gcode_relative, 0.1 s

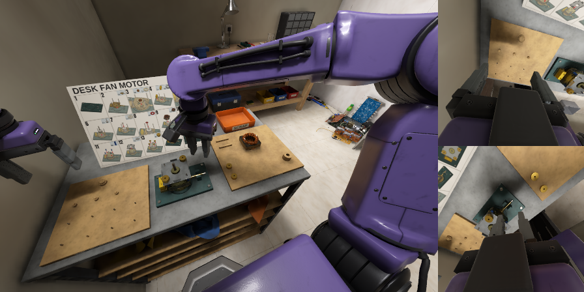R 422 -96 149, -1 0 -100, -63 -78 1, 31. L 478 269 178, 0 0 -100, 0 -100 0, 94. Base. Head -23 46. Camera 124 -31 477, 64 -27 -72, -39 -92 0

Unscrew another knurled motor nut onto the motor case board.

T1 G91 G1 X6.5 Y11.9 Z-0.9 A-0.3 B0.2 C-11.5 S31.3
